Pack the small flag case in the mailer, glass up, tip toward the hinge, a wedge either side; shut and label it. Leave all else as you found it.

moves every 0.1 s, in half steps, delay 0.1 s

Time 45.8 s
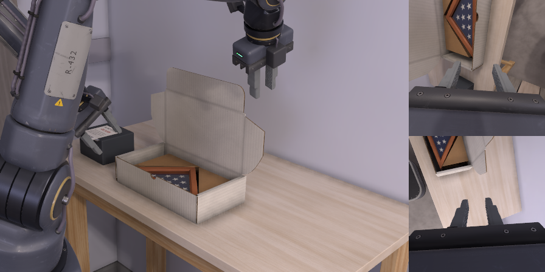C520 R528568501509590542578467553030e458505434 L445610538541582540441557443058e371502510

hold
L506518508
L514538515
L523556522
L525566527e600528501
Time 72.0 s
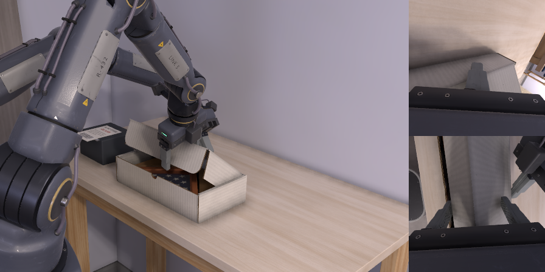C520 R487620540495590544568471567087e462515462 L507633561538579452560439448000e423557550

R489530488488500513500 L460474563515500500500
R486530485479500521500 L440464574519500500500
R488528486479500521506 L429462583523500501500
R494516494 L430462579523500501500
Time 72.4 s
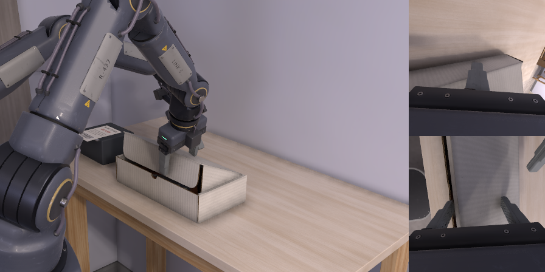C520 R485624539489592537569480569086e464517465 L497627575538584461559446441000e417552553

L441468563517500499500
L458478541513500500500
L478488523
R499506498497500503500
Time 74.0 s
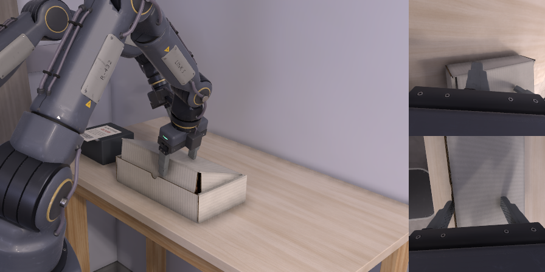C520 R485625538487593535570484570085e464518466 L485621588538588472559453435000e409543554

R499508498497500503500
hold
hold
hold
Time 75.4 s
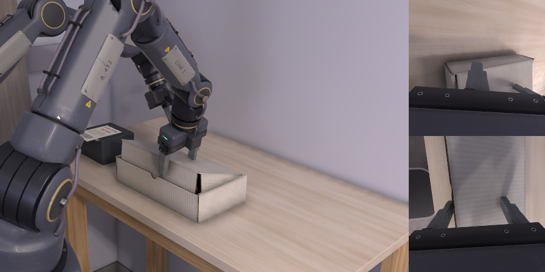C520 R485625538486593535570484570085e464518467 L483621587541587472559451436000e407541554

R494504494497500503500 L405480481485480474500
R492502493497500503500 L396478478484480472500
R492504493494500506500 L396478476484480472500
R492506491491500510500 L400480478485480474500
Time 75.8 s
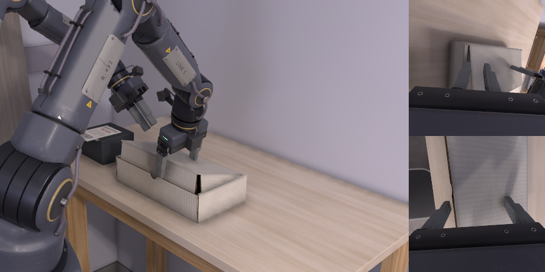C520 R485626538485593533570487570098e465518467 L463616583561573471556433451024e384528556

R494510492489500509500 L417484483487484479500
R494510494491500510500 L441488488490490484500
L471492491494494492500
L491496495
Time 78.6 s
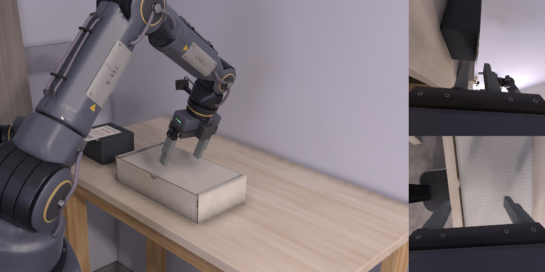C520 R487620535468593516571512570097e468523471 L405629593600500510500400500024e334553571

hold
hold
L507498498
L517498499
L532498499
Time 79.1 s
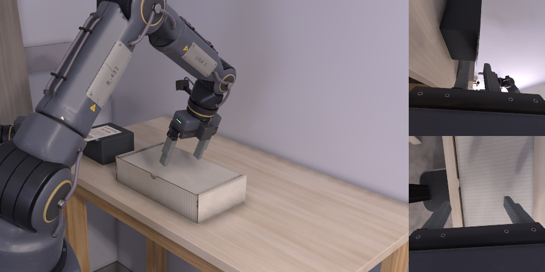C520 R487620535468593516571512570097e468523471 L406629593600500510500400500024e335553571

L540498500
L540498500
L534498500500500500476
L525498499
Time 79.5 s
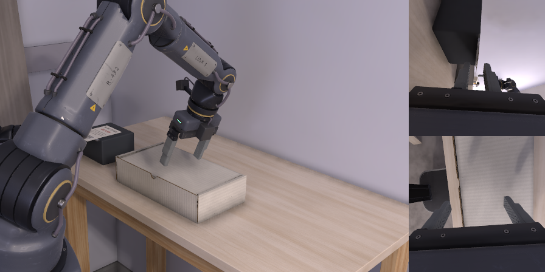C520 R487620535468593516571512570097e468523471 L414629594600500510500400500024e338554573

L515498498
hold
hold
hold
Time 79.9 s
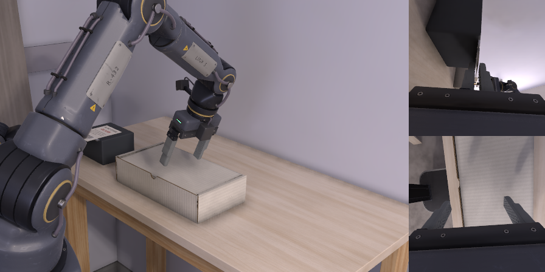C520 R487620535468593516571512570097e468523471 L418629594600500510500400500001e340554574

hold
hold
hold
R514496509507498496460 L497484495
R529494521516498490460e504502501 L494468494
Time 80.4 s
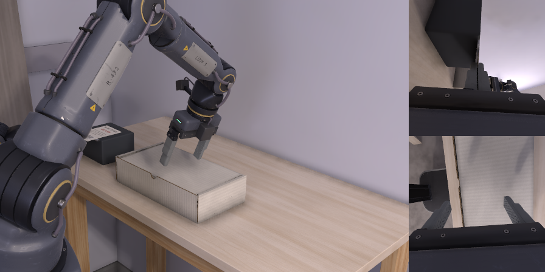C520 R487620536468593516571512570097e468523471 L418628594600500510500400500000e339554574

R546490535524500484460e507502498 L491446489
R555488544529500482460e514506494 L491434487
R563486549531500480460e519508493 L504436480
R559486547531500480460 L520448470
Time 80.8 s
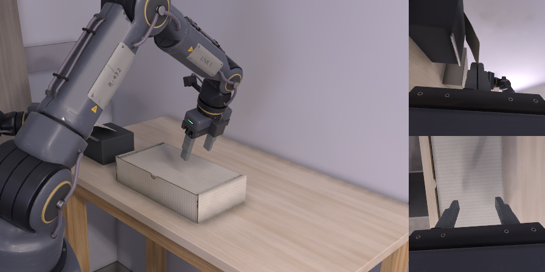C520 R498618544479592533570491571059e470524470 L416617592600501510501400500000e339544569

R541490531523500486460 L543468455500500500500
R522494515512500493460 L561486444498500501500
R509496505505500497467 L577496434498500501500
R502498501 L584500430498500501500
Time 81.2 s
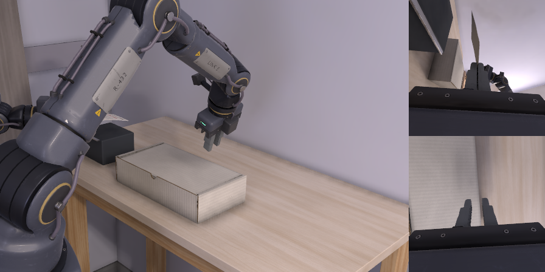C520 R506617551486588546569475568011e474525469 L427611582600501510501400501000e341538565

L585502428499500504500
L584502430499498504500
L585502428
L584502430498500501500
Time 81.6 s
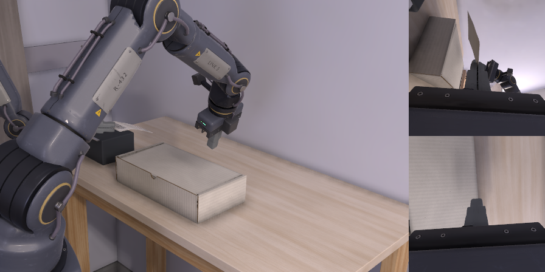C520 R506617551487588546568475568000e474525469 L446612567599503511503400503000e351540569

L587502428497500503500
L587502428497498503500
L585502428497498503500
L582502431
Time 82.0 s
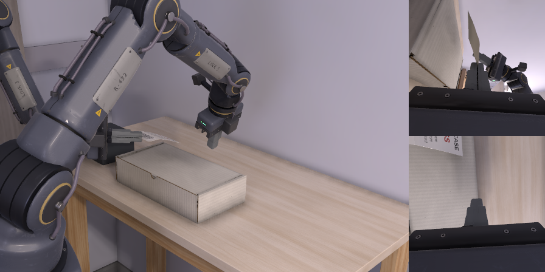C520 R506617551487588546568475568000e474525469 L465613552599506511505400505000e368545572

L568502443499500502500
L548502460
L524498478e524510497
hold
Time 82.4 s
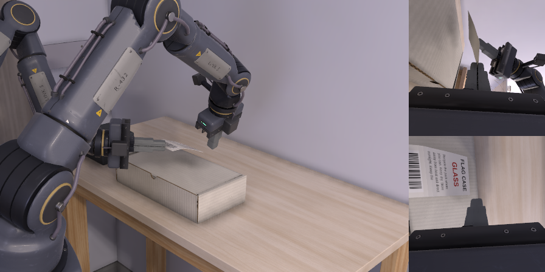C520 R506617551486588546569475568000e474525469 L478614542599507511506400505000e385549571

hold
L498498499498500499500
hold
hold
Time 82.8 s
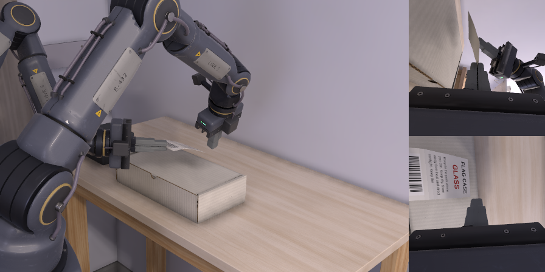C520 R506617551486588546568475568000e474525469 L478613542599507512506400506000e386549571

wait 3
L498498499
hold
L498500499
hold
hold
L499508498499500502500
R496500501 L499518498497500503500
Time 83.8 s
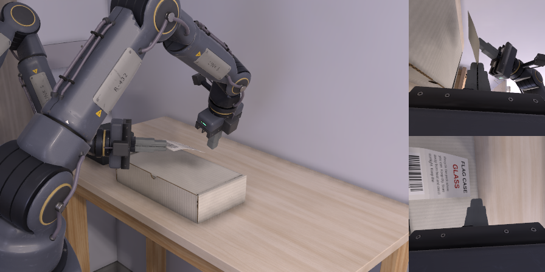C520 R506617551486588546568475568000e474525469 L478614542599507511506400506000e385549571

R481508513 L499530498496500505500
R470518524 L498538499494500506500
R461522530 L498538499494500506500
R461524532 L498532499494500506500
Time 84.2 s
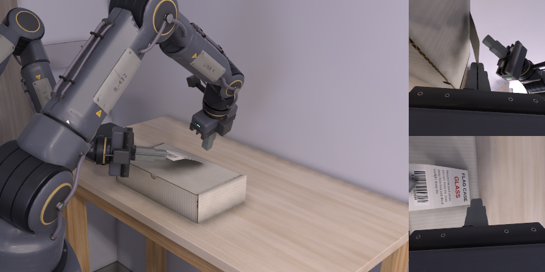C520 R502620555486588546569475568000e473526471 L478621542599511511510401510000e387553572

R464524529 L499518498
R473524521
R484522512
R493522504
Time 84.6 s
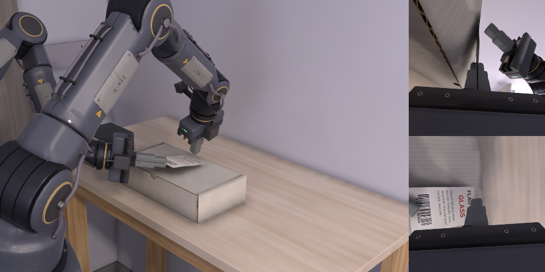C520 R495625561486588546568475568000e471529476 L478624542598514511512402512000e388556573

R498518499
R499514498 L499498498500500500514
L499498498
hold
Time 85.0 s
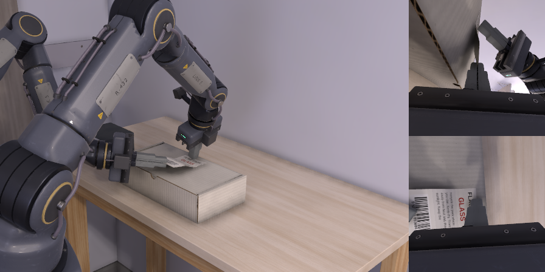C520 R494628561486588546569475568000e472531478 L478624542598514511513402512000e388555573

hold
L496498499
L485498495
L470498489
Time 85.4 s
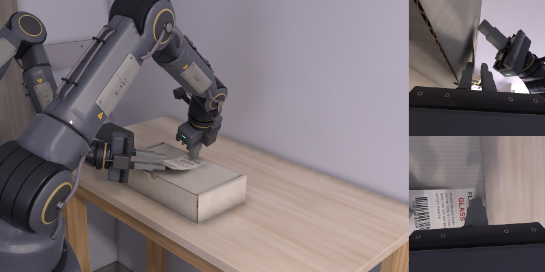C520 R494628561486588546569475568000e472531478 L478624542598514511513402512014e388555573

L449500482e478506510
L437502481e471510514
L445514487498500501500e475516513
R499504496 L463526497497500503500e486520510
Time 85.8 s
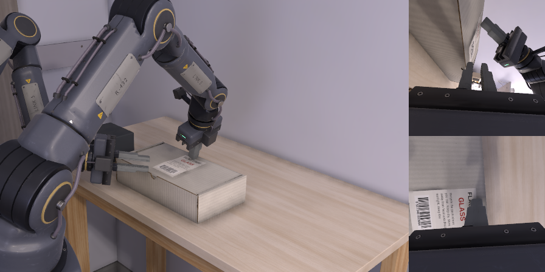C520 R494628561486588546569475568000e472531478 L467625539598514511513402512014e384556575

R494504492 L486526504497500503500e493520508
R488504484 L500520508
R477506474500500500500e490486493 L504512507499500502500
R467508465 L503504503
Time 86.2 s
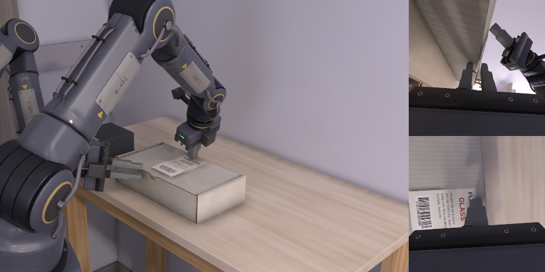C520 R493628560487587547569473568000e472530477 L464630540598516510515402515014e382560577

R460508460
R459508458
R459508458
R459508458
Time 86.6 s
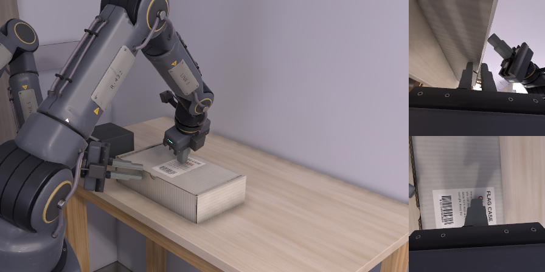C520 R486628553488587548569473567000e469525473 L464631540598517510515402515014e382560577

R459508458
R460508460
R464508466
R473508473
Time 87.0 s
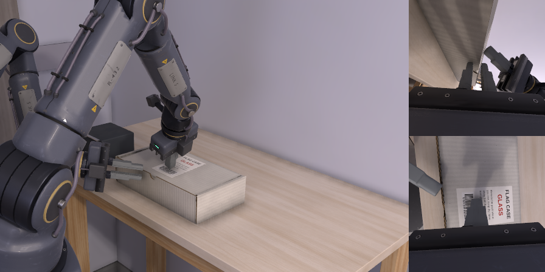C520 R479629546488587548569472567000e468521468 L464631540598517510515402515014e382560577

hold
hold
R492506491
hold
R494504492 L500496500
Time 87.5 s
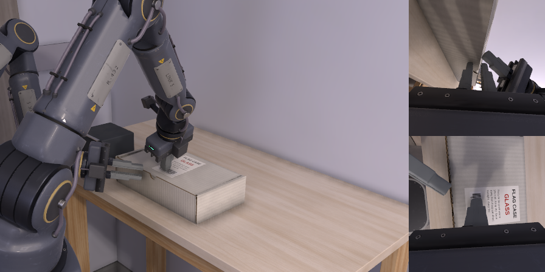C520 R477629544488587548569473567000e468520466 L464631540598517511515402515014e382560577

R496494486 L490494497
R500478479 L476488495
R507456471 L456472499
R512440460500500500540 L443456510500500500540
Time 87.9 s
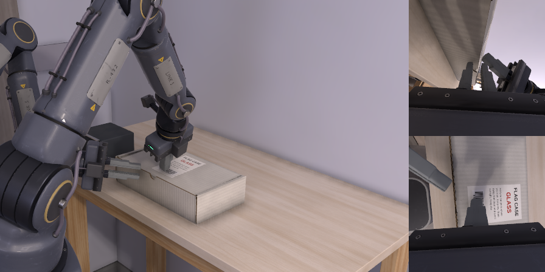C520 R477627542487588547569474568000e467518464 L462630540598517511515402515014e380559577

R513438445500500500540e478464441 L439444523500500500540
R512444435500500500540 L442436532500500500540
R510450426500500500540 L445432535500500500540
R513452416500500500540 L447434536500500500540
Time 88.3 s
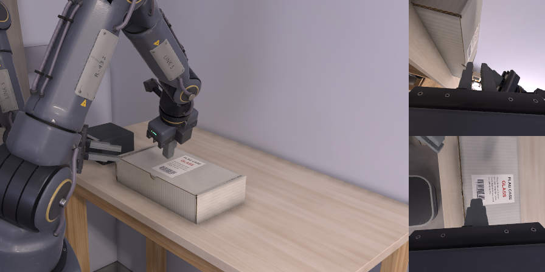C520 R480615532487587547569474568004e463511451 L449618545598517511515402515018e365543571

R513454416500500500540 L458448529501500498540
R512458420498500501540 L469462520500500500533
R509468438498500501532 L484478510500500500500
R507476456 L494490505
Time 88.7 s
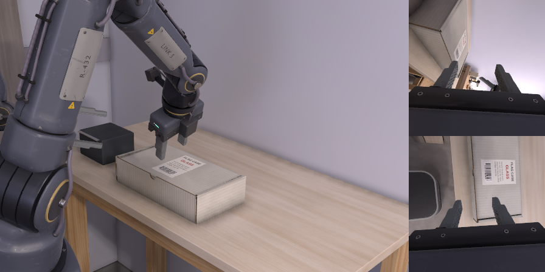C520 R483605514487587547569474568062e460506432 L440607551598517511515402515076e351527558

R503488478
hold
hold
hold
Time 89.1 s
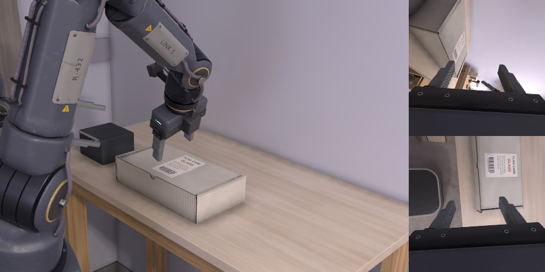C520 R484602508487588546569475568080e459505426 L439606552598517511515402515080e350525556

hold
hold
hold
hold
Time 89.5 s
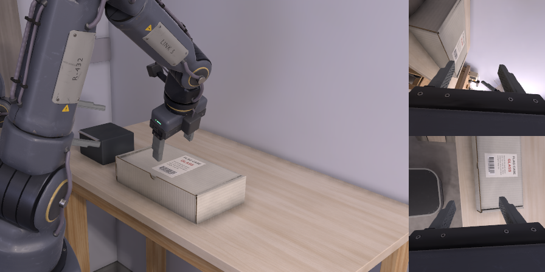C520 R484602508487588546569475568080e459505426 L439606552598517511515402515080e350525557

hold
hold
hold
hold
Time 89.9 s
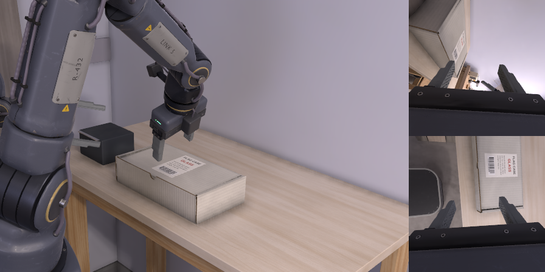C520 R484602508487588546569475568080e459505426 L439606552598517511515402515080e350525557

done
